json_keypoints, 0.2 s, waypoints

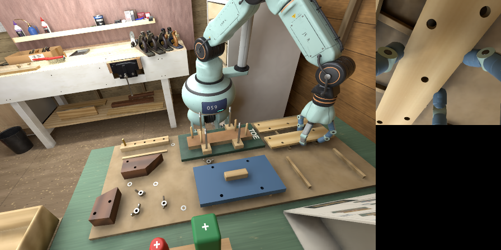R 480 249 37, 0 0 -100, 100 -1 0, 66, tips 0 -49 147, 31 20 146, -32 21 146. Base. Camera 917 -214 522, -79 5 -61, 14 98 -11
{"arm": {"points": [480.1, 249.0, 156.7, 437.3, 249.6, 36.6, 523.4, 249.1, 36.8], "thumb": [0.0, -48.6, 146.8], "index": [30.8, 20.3, 145.9], "middle": [-31.5, 20.6, 145.9]}, "base": [0.0, 0.0, 0.000]}

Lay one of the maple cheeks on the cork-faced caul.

{"arm": {"points": [480.1, 249.0, 183.7, 444.8, 249.6, 63.6, 515.9, 249.1, 63.8], "thumb": [0.0, -36.3, 145.4], "index": [28.8, 11.3, 144.9], "middle": [-29.5, 11.6, 144.9]}, "base": [0.0, -0.2, 0.000]}
